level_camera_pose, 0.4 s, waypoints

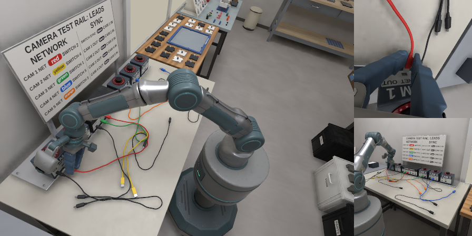R -285 793 366, -13 92 -36, -30 -38 -87, 13. Base. Camera 842, 13 74 66, 99 -17 0
R429698342487592464470462413013 B500500500

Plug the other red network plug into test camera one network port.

R428698342487593465470462412000
